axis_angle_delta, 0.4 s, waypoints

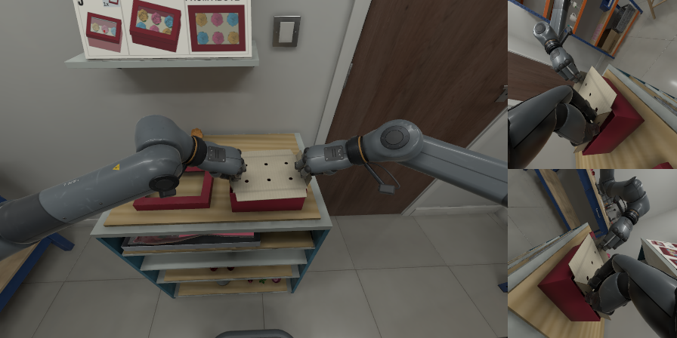R 500 -164 134, 48 12 -87, -2 99 13, 0, tips 17 39 122, 24 52 124, 6 51 123, -14 43 57. L 491 47 138, 43 -4 -90, -2 100 -5, 0, tips 17 -39 122, 24 -53 125, 6 -51 122, -13 -42 57. Base. Head -2 45. Camera 132 -3 523, 71 -2 -71, -3 -100 0

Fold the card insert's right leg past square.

right position: 0.0 0.6 0.0; rotation: 0.90 0.44 0.01 1.1; thumb: 0.0 0.1 0.0; index: 0.0 -0.1 0.0; middle: 0.0 -0.1 0.0; ring: 0.0 0.0 0.0
left position: 0.0 0.0 -0.2; rotation: 0.90 0.41 0.12 0.5; thumb: 0.6 -3.2 -1.7; index: -0.2 2.2 -1.1; middle: 0.0 1.6 -1.0; ring: 0.0 -0.1 -0.1
base: 0.0 0.0 0.0
